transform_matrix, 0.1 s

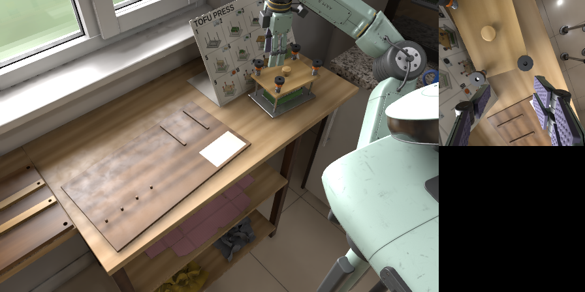R 714 -31 235, 1 0 -100, -99 16 -1, 60. Base. Camera -40 484 864, 59 -27 -76, -41 -91 1
matrix: -0.164 -0.986 0.010 0.714 -0.986 0.164 0.000 -0.031 -0.002 -0.010 -1.000 0.235; gripper: 0.060
base: 0.000 0.000 0.000

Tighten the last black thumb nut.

matrix: -0.164 -0.986 0.000 0.663 -0.986 0.164 0.002 -0.027 -0.002 0.000 -1.000 0.239; gripper: 0.061
